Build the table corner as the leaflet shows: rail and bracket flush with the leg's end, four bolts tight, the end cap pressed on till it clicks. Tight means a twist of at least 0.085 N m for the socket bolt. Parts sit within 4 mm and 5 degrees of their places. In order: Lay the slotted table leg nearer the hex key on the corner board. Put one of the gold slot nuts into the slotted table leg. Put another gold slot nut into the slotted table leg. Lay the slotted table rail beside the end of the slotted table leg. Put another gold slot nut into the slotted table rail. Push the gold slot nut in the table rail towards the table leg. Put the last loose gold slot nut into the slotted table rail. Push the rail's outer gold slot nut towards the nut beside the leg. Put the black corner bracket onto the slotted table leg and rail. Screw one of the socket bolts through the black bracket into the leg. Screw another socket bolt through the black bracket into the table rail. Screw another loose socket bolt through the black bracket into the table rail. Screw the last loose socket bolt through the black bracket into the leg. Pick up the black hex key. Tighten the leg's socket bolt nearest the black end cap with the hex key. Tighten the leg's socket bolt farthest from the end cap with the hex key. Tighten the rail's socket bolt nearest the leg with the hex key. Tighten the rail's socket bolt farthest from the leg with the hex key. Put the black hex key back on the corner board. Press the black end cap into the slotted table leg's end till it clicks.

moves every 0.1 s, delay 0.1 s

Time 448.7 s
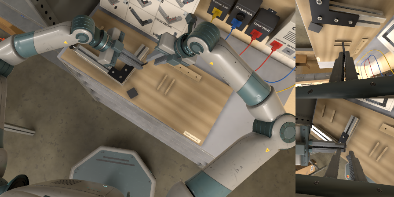C576 R504704334452587514583550476023e592674267 L495722335568571481527500596004e369694328

R486521503
R482526504
R482525503500500501500
R485520502
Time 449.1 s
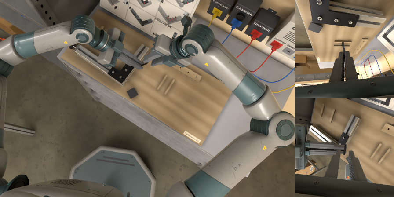C576 R500711335452587514583550476023e590678270 L495722335568571481527500596004e369694328

R491512501
hold
hold
R499499499500500500477
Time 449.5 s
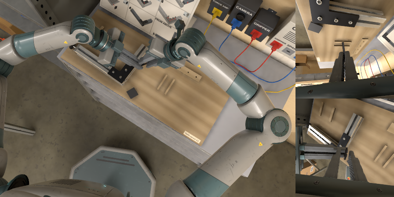C576 R497716336451586514583551476023e590680270 L495722335568571481527500596004e369694328

hold
hold
hold
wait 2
L500499499500500500518
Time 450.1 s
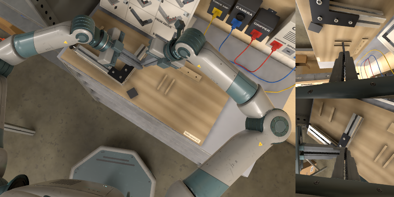C576 R497716336451586513583551476004e590680271 L495722335568571481527500596004e369694328

hold
hold
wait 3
L496497499
L492493501
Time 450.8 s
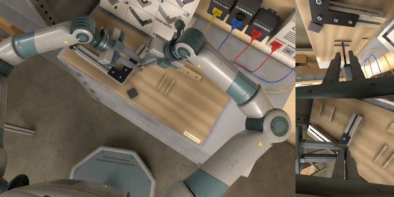C576 R497716336451586513583551476004e590680270 L495722335568571481527500596022e369694328

L485489503500499500500
L478486506500497501500
L469491509500492502500e471489495
L460500514500486503500
